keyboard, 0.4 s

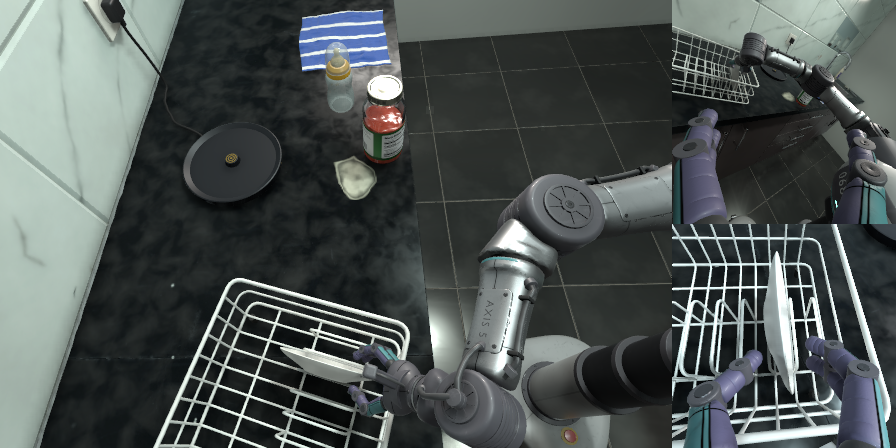R -14 521 69, -65 70 29, 30 -12 95, 29, tips 0 -21 96, 8 20 97, -8 20 97. L 381 342 -142, -68 18 71, 59 -42 69, 83, tips 0 50 96, 8 -49 97, -8 -49 97. Camera 673, -7 87 48, 100 8 0

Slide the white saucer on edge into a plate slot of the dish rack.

R> d29 r58 s13
